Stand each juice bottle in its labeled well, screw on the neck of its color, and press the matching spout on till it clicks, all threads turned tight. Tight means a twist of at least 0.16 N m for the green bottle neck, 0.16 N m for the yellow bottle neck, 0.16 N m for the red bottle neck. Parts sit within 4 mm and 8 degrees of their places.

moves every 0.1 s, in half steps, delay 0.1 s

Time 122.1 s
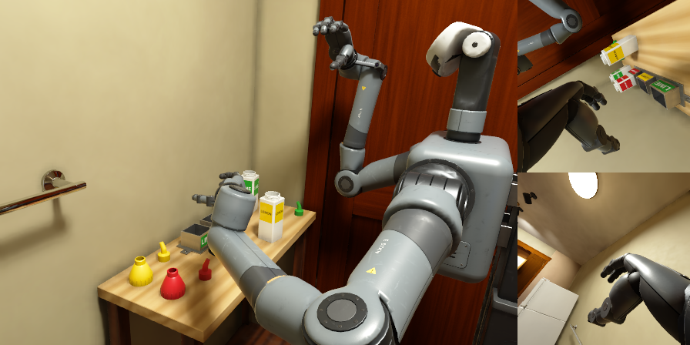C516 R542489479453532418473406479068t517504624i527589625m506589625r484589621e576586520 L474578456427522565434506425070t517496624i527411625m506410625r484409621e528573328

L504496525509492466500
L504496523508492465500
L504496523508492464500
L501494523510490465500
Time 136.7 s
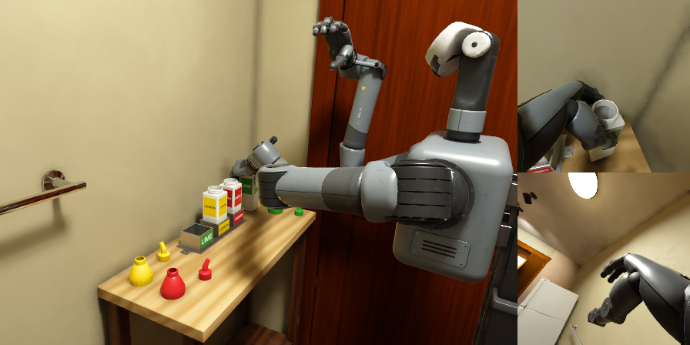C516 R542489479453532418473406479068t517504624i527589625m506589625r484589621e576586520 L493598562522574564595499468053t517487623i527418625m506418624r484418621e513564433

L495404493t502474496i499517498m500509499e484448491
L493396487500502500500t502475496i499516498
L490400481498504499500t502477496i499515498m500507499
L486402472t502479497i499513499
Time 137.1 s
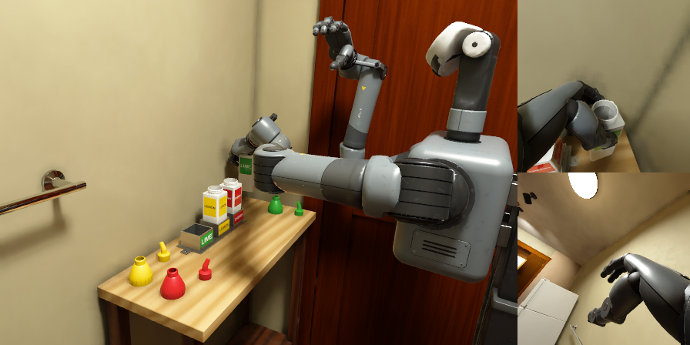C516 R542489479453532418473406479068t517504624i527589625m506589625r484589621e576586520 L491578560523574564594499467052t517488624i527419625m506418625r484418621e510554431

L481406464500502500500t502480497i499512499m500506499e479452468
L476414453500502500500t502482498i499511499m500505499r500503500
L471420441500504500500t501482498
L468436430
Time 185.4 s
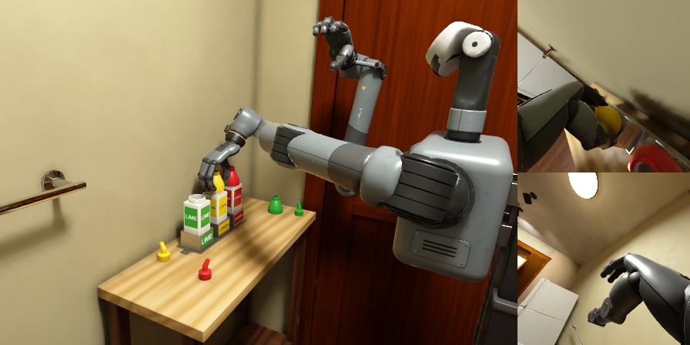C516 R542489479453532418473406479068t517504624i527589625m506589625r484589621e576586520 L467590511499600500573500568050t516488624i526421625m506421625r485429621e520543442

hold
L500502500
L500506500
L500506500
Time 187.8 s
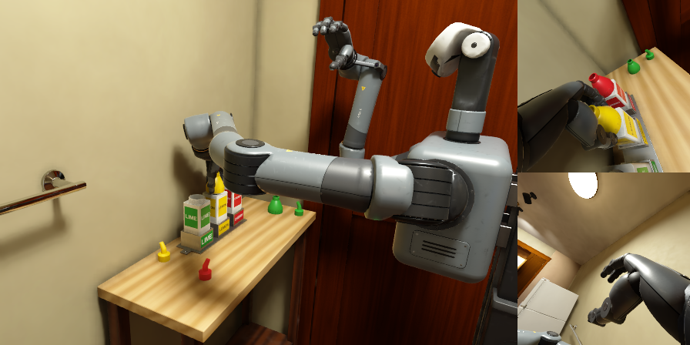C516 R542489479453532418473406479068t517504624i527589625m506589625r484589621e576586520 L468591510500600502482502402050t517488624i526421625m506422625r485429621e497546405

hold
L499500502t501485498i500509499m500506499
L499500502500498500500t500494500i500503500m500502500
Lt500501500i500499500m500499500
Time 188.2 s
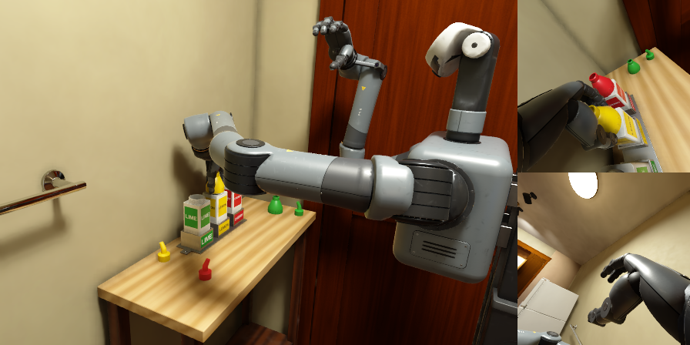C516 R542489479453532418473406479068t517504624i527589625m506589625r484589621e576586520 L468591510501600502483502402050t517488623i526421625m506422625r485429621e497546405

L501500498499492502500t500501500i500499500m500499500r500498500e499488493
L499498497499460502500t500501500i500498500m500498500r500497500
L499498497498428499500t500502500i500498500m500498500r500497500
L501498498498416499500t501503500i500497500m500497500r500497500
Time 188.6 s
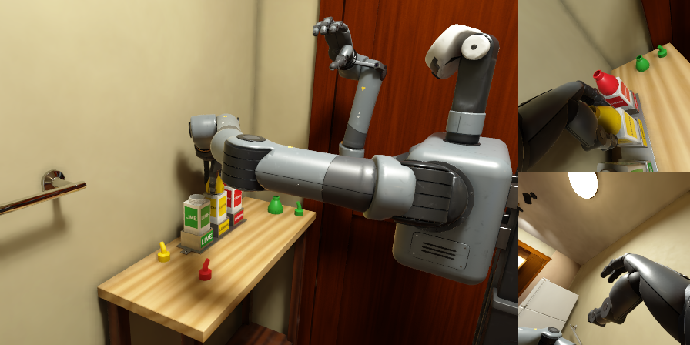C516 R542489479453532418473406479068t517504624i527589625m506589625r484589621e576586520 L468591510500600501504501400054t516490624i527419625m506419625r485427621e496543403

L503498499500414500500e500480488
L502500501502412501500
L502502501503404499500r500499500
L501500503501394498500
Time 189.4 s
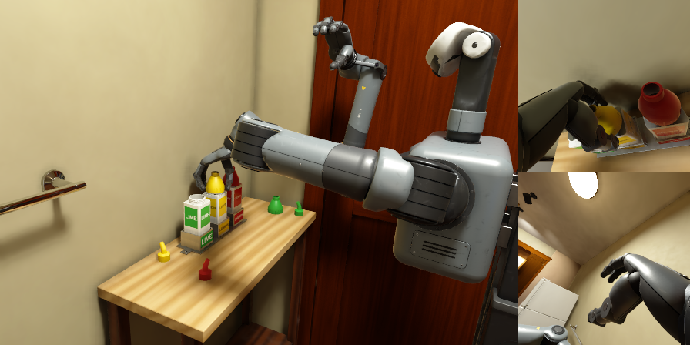C516 R542489479453532418473406479068t517504624i527589625m506589625r484589621e576586520 L468591510500600501600500494060t517493624i527416625m506417625r485424621e500538414

L502500501498406499500t499498500
L503502499498422499500e563500589
L503502499500432500500r500499500
L502494501500456500500t500499500
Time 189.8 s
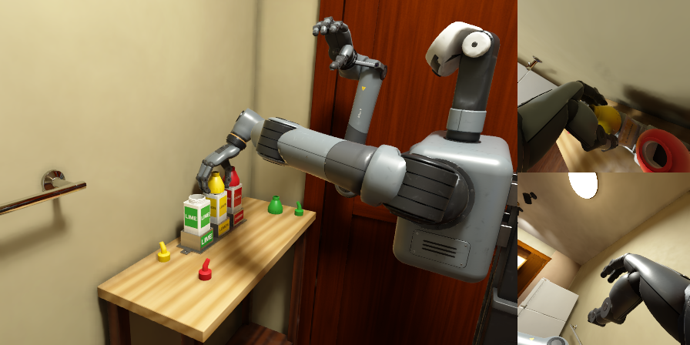C516 R542489479453532418473406479068t517504624i527589625m506589625r484589621e576586520 L467591511500600501582499557058t517491624i527416625m506417625r484416621e512539434

L503500499498482499500
hold
hold
hold
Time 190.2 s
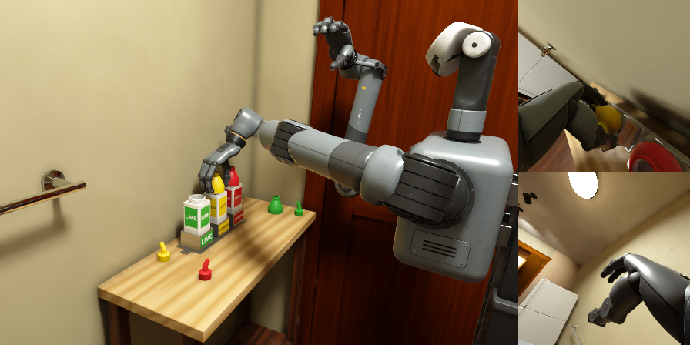C516 R542489479453532418473406479068t517504624i527589625m506589625r484589621e576586520 L468591511500600501573499568058t517491624i527416625m506417625r484416621e520541442

hold
L499500502500504500500t500495500i500504500m500505500r500504500e498490495
Li500505500r500505500
L500498500500504500500t500495500i500505500m500505500r500505500
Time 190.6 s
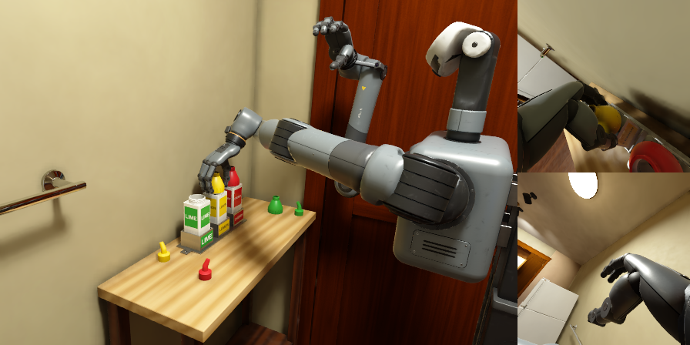C516 R542489479453532418473406479068t517504624i527589625m506589625r484589621e576586520 L467591511500600501574499567054t517489624i527418625m506419625r484418621e519541442

L500500500500510500500t501494500i500503500m500502500r500505500
L500500500500534500500t501480497i499510499m500505498
L500500500500560500500t503466492i499517497m500509497
L499500497500576500500t503464490i498520496m500511497
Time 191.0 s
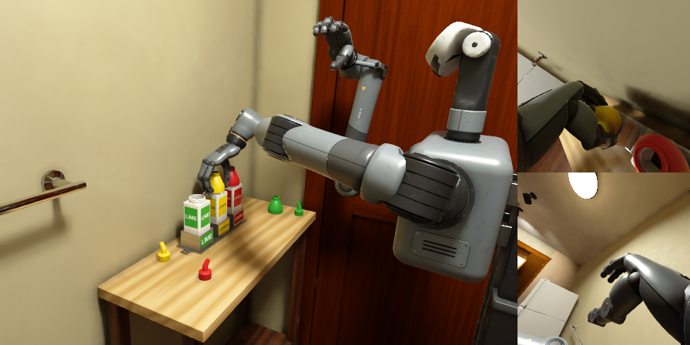C516 R543489479453532418473406479068t517504624i527589625m506589625r484589621e576586520 L468591511500600501585500552050t517486623i527420625m506420625r485424621e515538437

L500502496500590500500t503466491i498521496m500513497r500502500e444474406
L501502498501604498500t503470493i498520497r500503500
L501500498501610498500t503473494i499517497m500512498e458488402
L499502497500608500500t503478496i499515498m500509499
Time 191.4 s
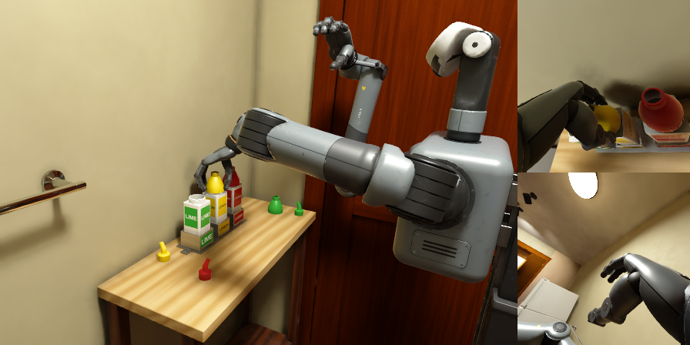C516 R543489479453532418473406479068t517504624i527589625m506589625r484589621e576586520 L468591510501600501599499484049t516485623i527420625m506420624r485426621e503533418

L499502497500610500500t503482498i499512499m500508499
L498502499501608498500t502486498i499510499m500507499e484510441
L498502499501598498500t501488499i499509499m500506499
L498500499500588500500i499508499
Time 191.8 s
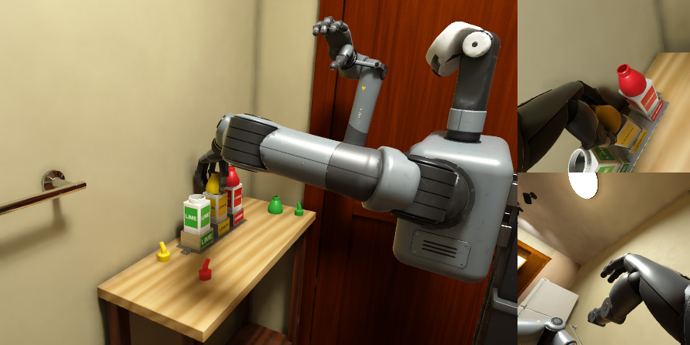C516 R542489479453532418473406479068t517504624i527589625m506589625r484589621e576586520 L468591510501600500550500413050t517486624i527419625m506420625r485427621e497535400

L496502500500584500500t501485498i499510499m500507499
L497502501501584498500t501481497i499512499m500508499
L498500499500580500500t501479496m500508498e502548538
L500500500500554500500i499513498
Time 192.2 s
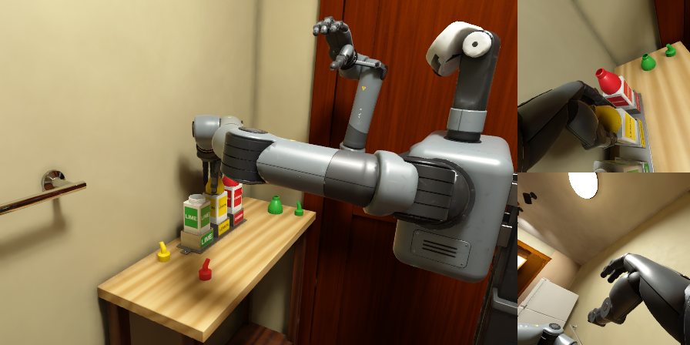C516 R542489479453532418473406479068t517504624i527589625m506589625r484589621e576586520 L468591510500600500498500400050t517486624i527420625m506420625r485427621e496540402

Lt501480497
Li499512498
hold
L498500499500500500500t501484498i499509499m500506499
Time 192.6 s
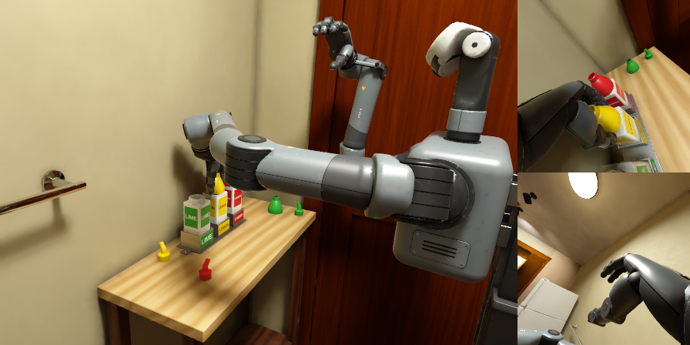C516 R542489479453532418473406479068t517504624i527589625m506589625r484589621e576586520 L468591510500600500482500402049t516486624i527420625m506420625r485427621e497544406

Lt500494500i500504500m500502500
L500500500500498500500t500501500i500499500m500499500
Lt500501500i500499500m500499500r500498500
L500500500500494500500t500501500i500498500m500498500r500497500
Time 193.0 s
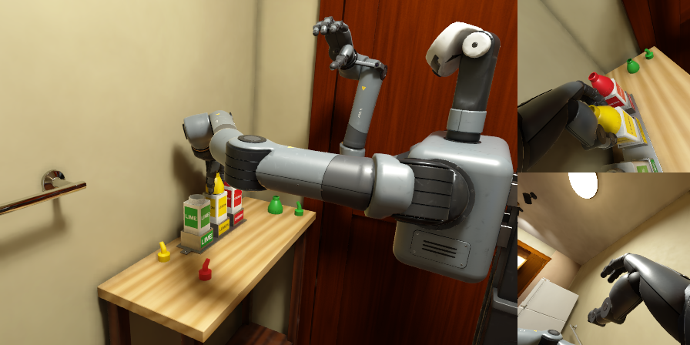C516 R542489479453532418473406479068t517504624i527589625m506589625r484589621e576586520 L468591510501600501482501402053t516488624i527419625m506419625r485427621e497544406

L500500500500466500500t500502500i500498500m500498500r500497500
L501500498500434500500t500503500i500497500m500497500r500497500
L501498498500418500500
L504500500500416500500i500499500m500499500r500498500e500484484
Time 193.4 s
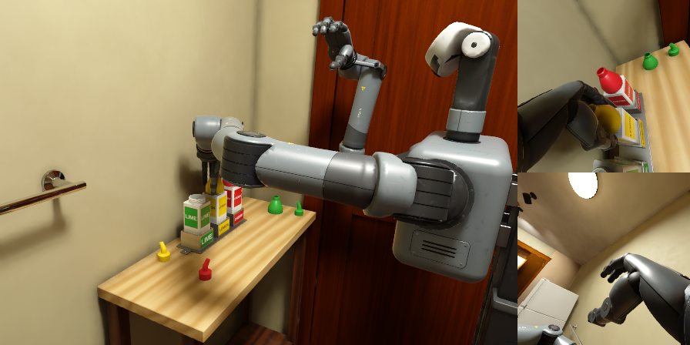C516 R542489479453532418473406479068t517504624i527589625m506589625r484589621e576586520 L467591510501600500515500401058t516490624i527416625m506416625r485423621e496541401

L504500502500416500500i500501500r500498500e499512497
L501502503500408500500r500497500
L499500502501398498500r500497500
L501500503502392501500r500497500
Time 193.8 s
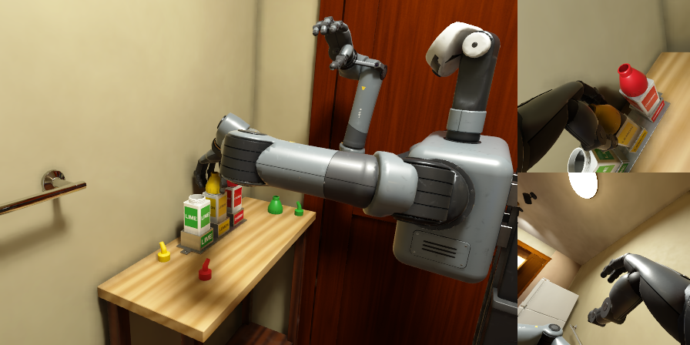C516 R542489479453532418473406479068t517504624i527589625m506589625r484589621e576586520 L468592510502600500580499440059t516491624i527416625m506416625r484420621e497541404

L501498503499390502500
L501500503500388500500r500497500e536500597
L502500501500390500500t501499500
L502500501497402501500
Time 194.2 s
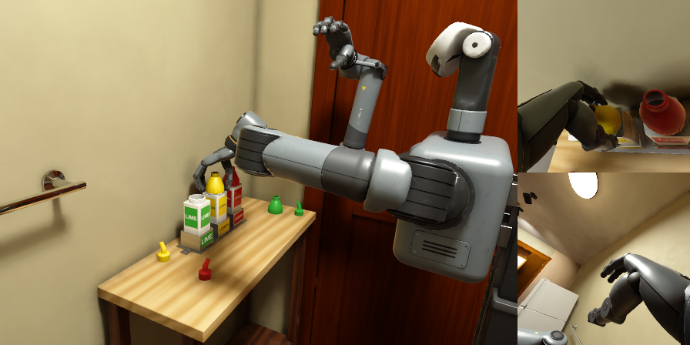C516 R542489479453532418473406479068t517504624i527589625m506589625r484589621e576586520 L468592511501600502600499508059t516491624i527416625m506416625r484417621e501541417

L502500501498418499500e561502593
L501502498498426499500e574490590
L501498498500448500500
L502496501500478500500
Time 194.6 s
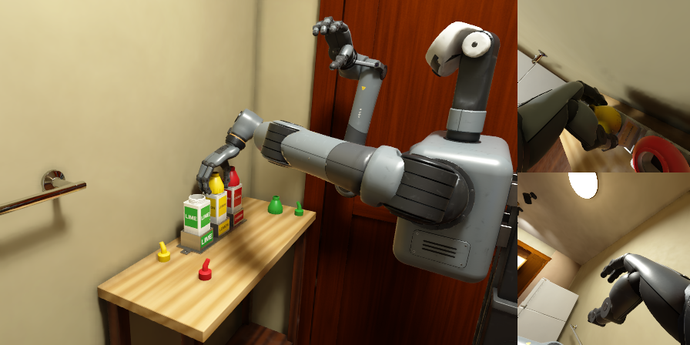C516 R543489479453532418473406479068t517504624i527589625m506589625r484589621e576586520 L467592511500600501576499565058t517491624i527416625m506416625r484416621e518541440

hold
L501500498500500500500
hold
Lm500501500r500501500
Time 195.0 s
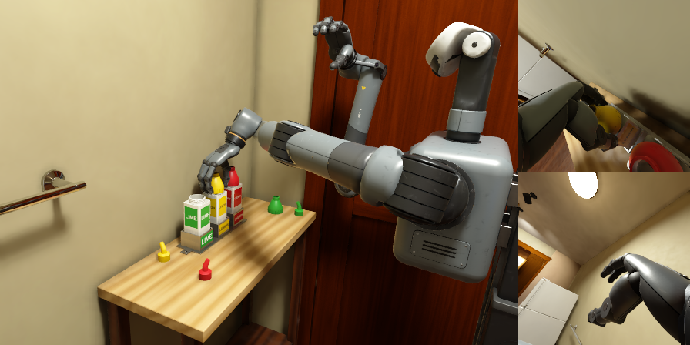C516 R542489479453532418473406478068t517504624i527589625m506589625r484589621e576586520 L467592511500600501574499567058t517491624i527416625m506416625r484416621e519542441

Lt500495500i500505500m500505500r500505500
hold
L500500500500502500500t500495500i500505500m500505500r500505500
Lt500493500m500502500r500504500
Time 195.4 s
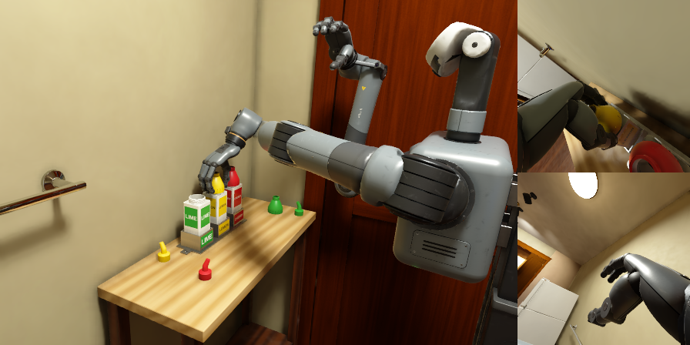C516 R542489479453532418473406479068t517504624i527589625m506589625r484589621e576586520 L468592511500600501574499567053t517488624i527419625m506419625r485421621e519542441

L500500500500522500500t501479497i499511499m500505499e474482472
L500502500500550500500t503466492i499518497m500509497
L500502496500568500500t503464490i498520496m500511497
L500502496498582499500t503466491i498522496m500513497r500502500
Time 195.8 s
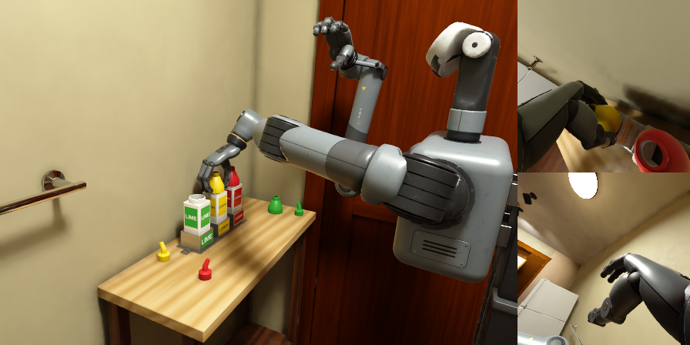C516 R543489479453532418473406479068t517504624i527589625m506589625r484589621e576586520 L468592511500600501589500546049t516485623i527419625m506419625r485424621e513538435

L499502497498596499500t504470492i498521496r500503500e449480406
L498502499500606500500t504474494i499518497m500512497
L499502497501608498500t504478496i499515498m500509498e463492400
L499502497501610498500t503482498i499512499m500508499
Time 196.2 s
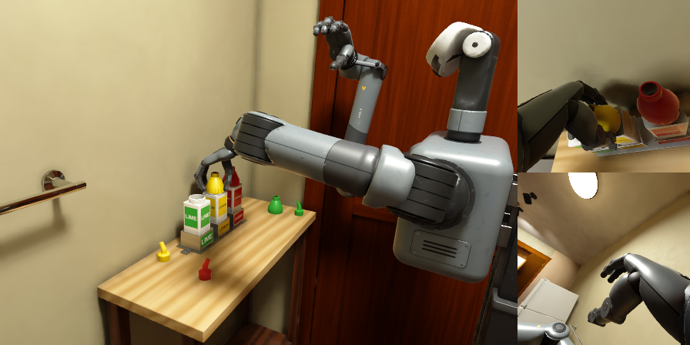C516 R543489479453532418473406479068t517504624i527589625m506589625r484589621e576586520 L468592510500600500597500475049t516485623i527420625m506419625r485426621e501535416

L498502499501610498500t502484498i499511499m500507499
L498500499500604500500t501486498i499510499e488510450
L498502499500592500500
L497502501501586498500t501483498i499512499
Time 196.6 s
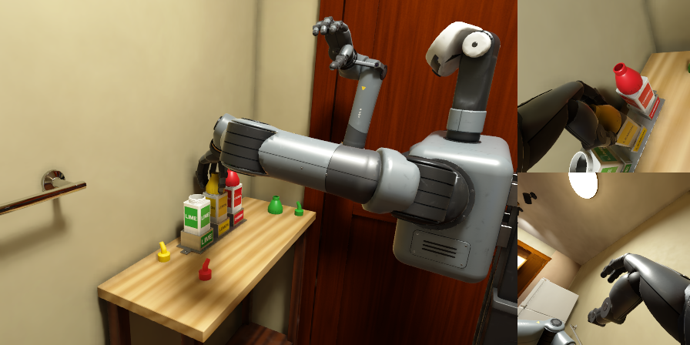C516 R542489479453532418473406479068t517504624i527589625m506589625r484589621e576586520 L468592510500600500550500414050t517486624i527419625m506419625r485427621e497536401

L497500501501584498500t502481497i499513498m500508498
L499500502500584500500t502479496i499514498e502548530
L500500500500568500500e503550540
L501502498499536497500
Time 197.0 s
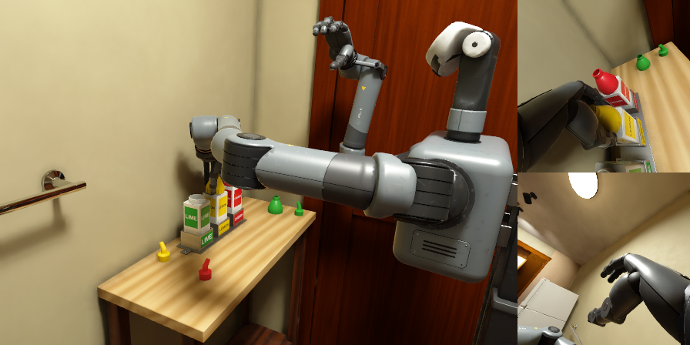C516 R542489479453532418473406478068t517504624i527589625m506589625r484589621e576586520 L468592510500600500492500400050t517486623i527420625m506420625r485427621e496543403

Lm500508499
L501500498500502500500t502479497
hold
hold
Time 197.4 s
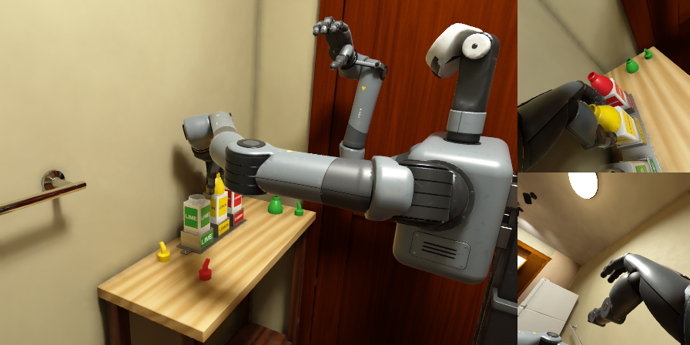C516 R543489479453532418473406479068t517504624i527589625m506589625r484589621e576586520 L468592510501600500482500402050t517486623i527420625m506420625r485427621e497546406

L499500502499498502500t501488499i499507499m500505499
L500500500t500499500i500501500m500501500
L501500498500496500500t500501500i500499500m500499500r500499500
L500500500500490500500t500501500i500498500m500498500r500498500
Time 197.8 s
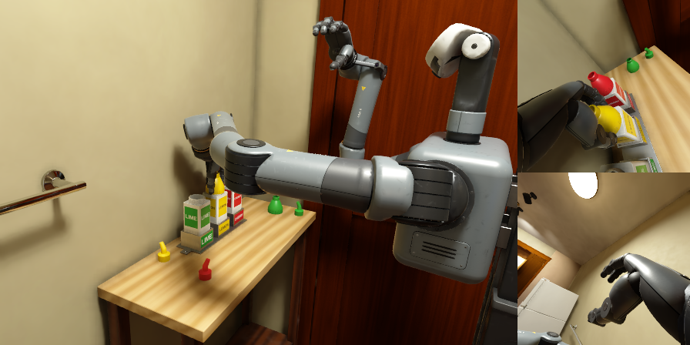C516 R542489479453532418473406479068t517504624i527589625m506589625r484589621e576586520 L468592510500600500483500401052t517487624i527419625m506419625r485427621e497546406

L500500500500462500500t500501500i500498500m500498500r500497500
L500500500500430500500t501502500i500497500m500497500r500497500
L503500499500416500500t501502500r500497500e496478470
L504498500500414500500m500499500
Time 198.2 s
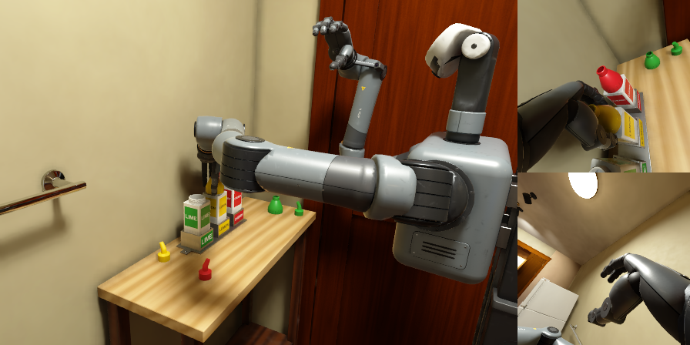C516 R542489479453532418473406479068t517504624i527589625m506589625r484589621e576586520 L468592510501600499519499402057t517489624i527416625m506416625r485423621e496543401

L504500502502410501500t500502500r500496500
L501500503502402501500i500501500r499494500
L501500503500394500500t500501500
L499498502500390500500
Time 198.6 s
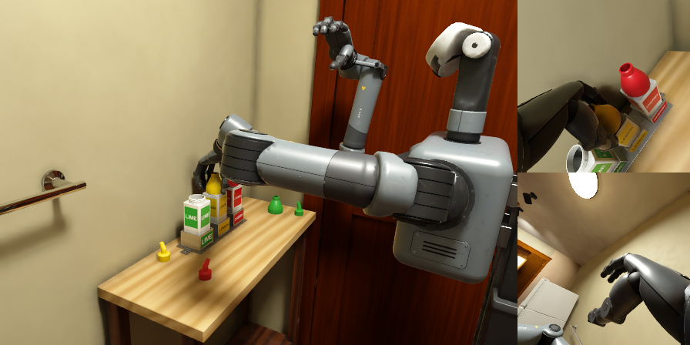C516 R542489479453532418473406479068t517504624i527589625m506589625r484589621e576586520 L468592510501600500578499437059t517491624i527416625m506416625r484418621e496541402

L499498502500390500500t500499500
L501500503499390502500
L501500503499392502500e552506606
L502500501500406500500
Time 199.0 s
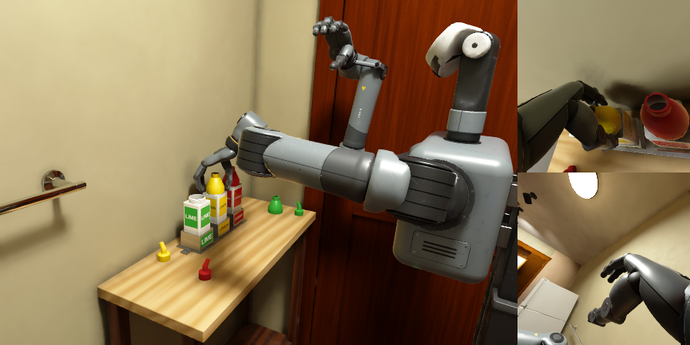C516 R542489479453532418473406478068t517504624i527589625m506589625r484589621e576586520 L468592510501600501599499514058t517491624i527416625m506416625r484417621e502542419

L502500501498420499500e567498591
L503502499498430499500e576494590
L502496501499458502500
L502498501500484500500
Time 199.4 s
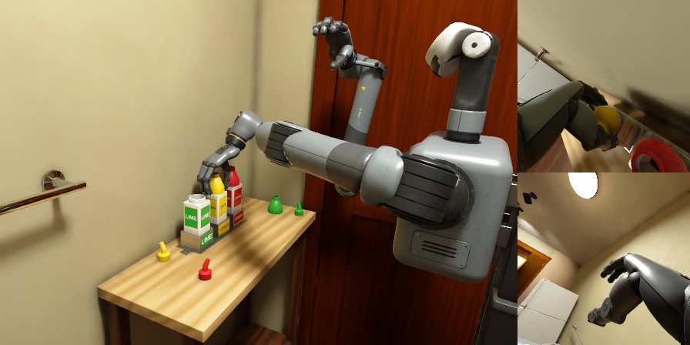C516 R542489479453532418473406479068t517504624i527589625m506589625r484589621e576586520 L468592511500600501575499566058t517490624i527416625m506416625r484417621e516542439

L499500497
hold
L501500498500502500500t500498500i500502500m500503500r500502500
L500498500500504500500t500495500i500505500m500505500r500505500
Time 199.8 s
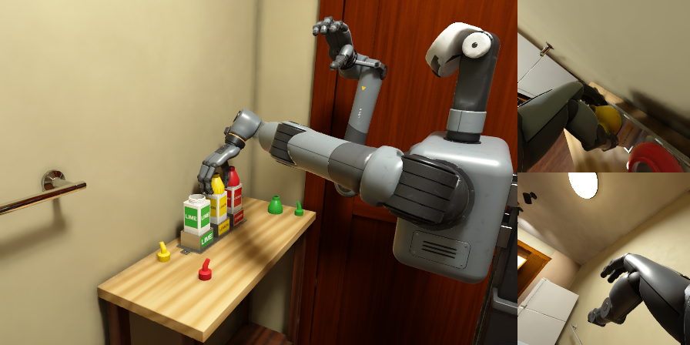C516 R542489479453532418473406478068t517504624i527589625m506589625r484589621e576586520 L467592510500600501573499568058t517490624i527416625m506416625r484417621e520542442

L499498497500504500500m500505500
L499500497500504500500t499500500i500505500m500505500r500504500
L500500500500508500500t500488499i500506500m500503499r500504500
L500500500500532500500t502473495i499512498m500506498e466478458
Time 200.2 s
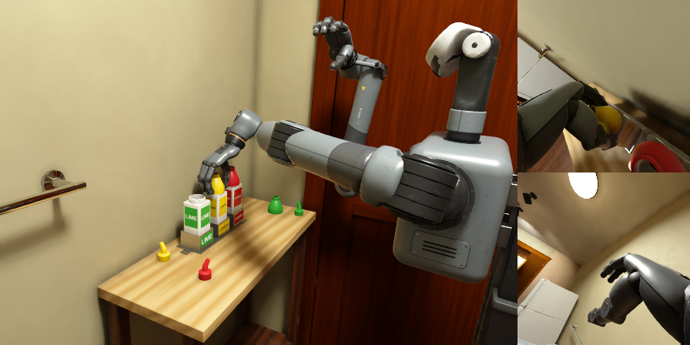C516 R542489479453532418473406479068t517504624i527589625m506589625r484589621e576586520 L467592510500600501576499565052t517489624i526421625m506421625r485422621e518542440

L500500500500560500500t503461490i499518496m500509497
L500500496500578500500t503466491
L500500496500592500500t503469492i498521496m500513497r500503500
L501500498501604498500t504473494i499519497e451480402
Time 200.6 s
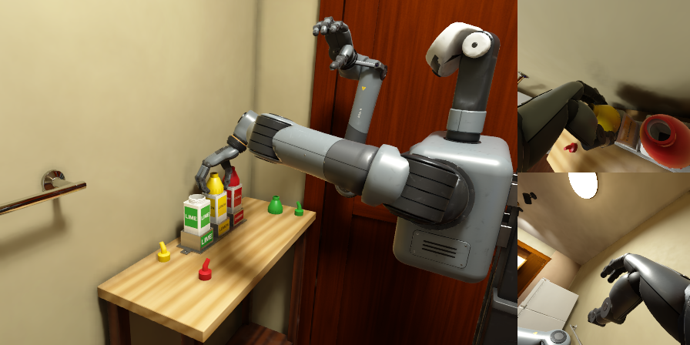C516 R542489479453532418473406479068t517504624i527589625m506589625r484589621e576586520 L468592510500600501597500524048t516484623i527419624m506419625r485424621e508537428

L501500498501608498500t503476496i499517498m500512498
L501500498501608498500t503480497i499514499m500509499
L501500498501610498500t502484498i499512499m500508499e478506424
L499502497500608500500t502486498i499510499m500507499
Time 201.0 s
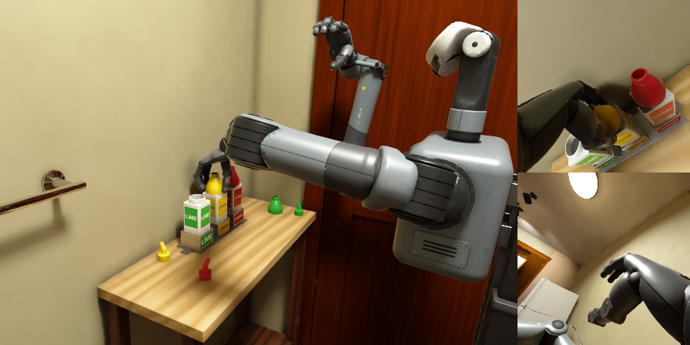C516 R542489479453532418473406479068t517504624i527589625m506589625r484589621e576586520 L468592510501600500584500446049t517485624i527420625m506420625r485427621e498535408

L498500499500600500500t501487498i499509499
L498500499501590498500i499510499
L498500499499582497500t500483498i499512499
L500500500499576497500t500481497i499513498m500508498
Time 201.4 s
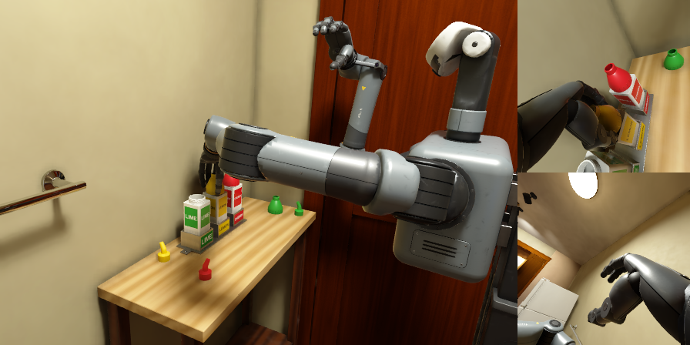C516 R542489479453532418473406479068t517504624i527589625m506589625r484589621e576586520 L468592510500600501528501404050t519486624i527420625m506420625r485427621e496538399

L500502500499566497500t499480496i499514498
L500502500499552497500
L501500498500534500500t497480497
Lt494479496i499515498
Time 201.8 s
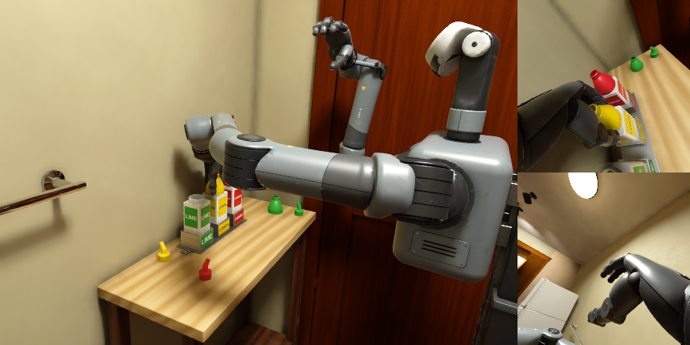C516 R542489479453532418473406479068t517504624i527589625m506589625r484589621e576586520 L467592510501600500485501401049t523485624i527419625m506421624r485427621e496543404

L504500497500506500500t492478496
Li499516498
Lt492478496i499516498
Lt496489499i500508500m500504500
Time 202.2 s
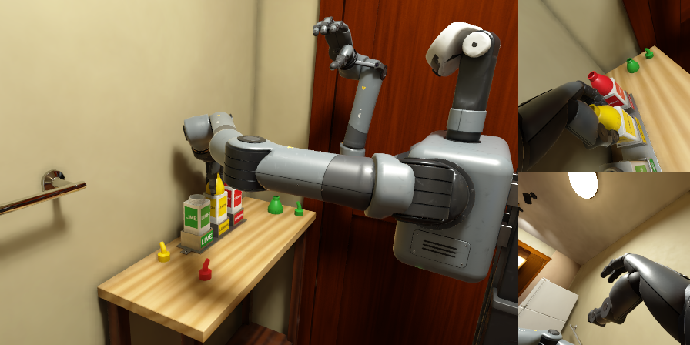C516 R542489479453532418473406479068t517504624i527589625m506589625r484589621e576586520 L468592510501600501483501401049t521485624i527419625m506420624r485427621e497544405

Lt501500500i500499500m500501500
Lt501501500m500499500r500499500
L498500499t501502500i500498500r500498500
Lt500502500i500498500m500498500r500497500
Lt500503500i500498500m500498500r500496500
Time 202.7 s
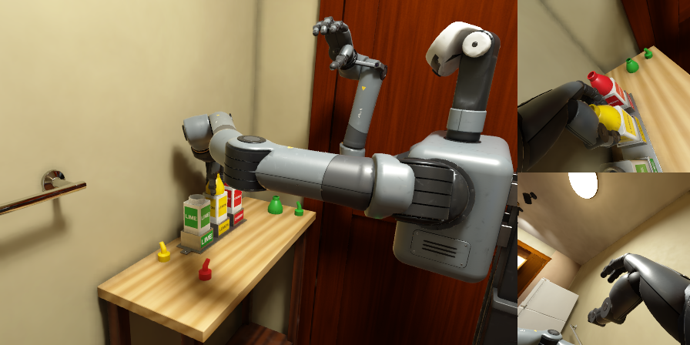C516 R542489479453532418473406479068t517504624i527589625m506589625r484589621e576586520 L468592510501600501481501402054t523488624i527416625m506418625r485425621e497544405

Lt497508500i501494500m500493500r499489500
Lt496507500r499488500
Lt495504500i500497500m500496500
Li500501500
